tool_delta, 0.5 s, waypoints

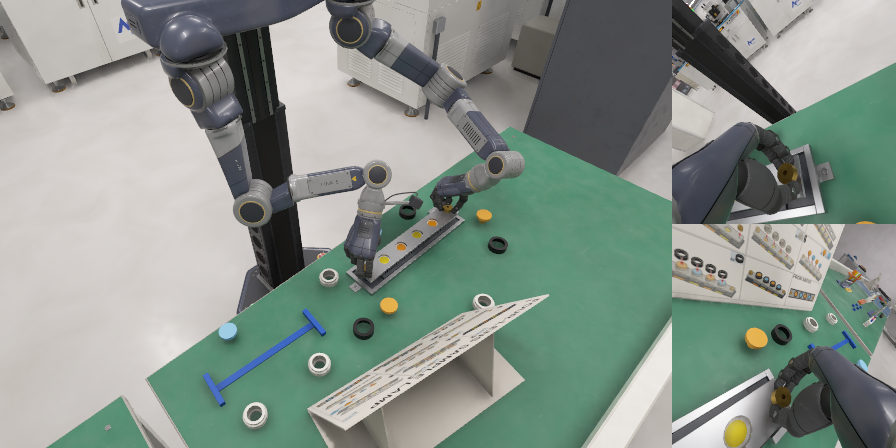R 54 858 675, 0 100 0, -32 0 -95, 19, tips 15 30 124, 24 63 125, 7 65 125, -10 43 56, -22 42 51. L 289 858 884, -1 100 0, 83 0 -56, 20, tips 16 -29 124, 24 -63 125, 6 -63 125, -10 -43 56, -22 -41 51. Base. Camera 906, -2 72 69, 100 3 0

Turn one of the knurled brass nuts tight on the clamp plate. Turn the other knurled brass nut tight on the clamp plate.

R499500499500500500509t500496500i500505500m500505500r500500500l500500500 L500499500500501500509t500504500i499495500m500495500r500501500l500500500 B500500500
